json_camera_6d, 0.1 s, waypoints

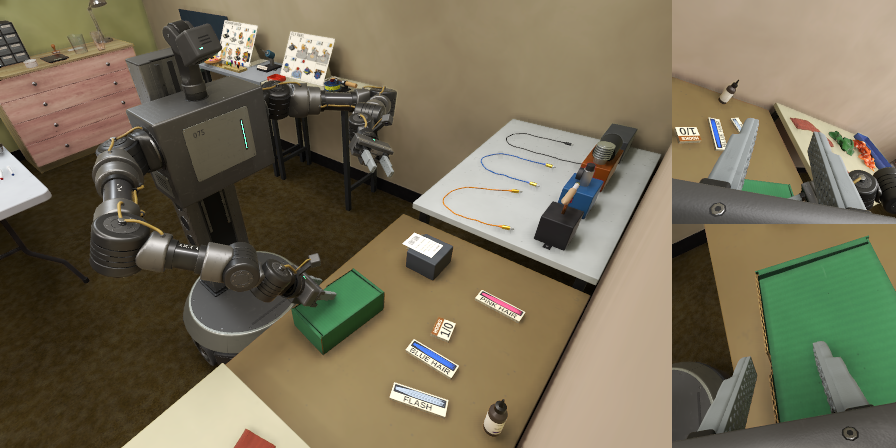R -31 171 1043, 55 22 80, 64 51 -58, 50. L 117 -141 1022, 21 68 -70, -87 -19 -45, 44. Base. Camera 867, -5 -78 -62
{"right": {"position": [-0.031, 0.171, 1.043], "rotation": [0.535, -0.833, -0.140, 0.639, 0.507, -0.578], "gripper": 0.050}, "left": {"position": [0.117, -0.141, 1.022], "rotation": [0.435, -0.711, -0.552, -0.875, -0.189, -0.447], "gripper": 0.044}, "base": [0.000, 0.000, 0.000]}

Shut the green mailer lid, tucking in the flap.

{"right": {"position": [-0.034, 0.165, 1.035], "rotation": [0.544, -0.828, -0.140, 0.639, 0.516, -0.571], "gripper": 0.050}, "left": {"position": [0.132, -0.137, 1.016], "rotation": [0.586, -0.694, -0.418, -0.740, -0.249, -0.625], "gripper": 0.044}, "base": [0.000, 0.000, 0.001]}
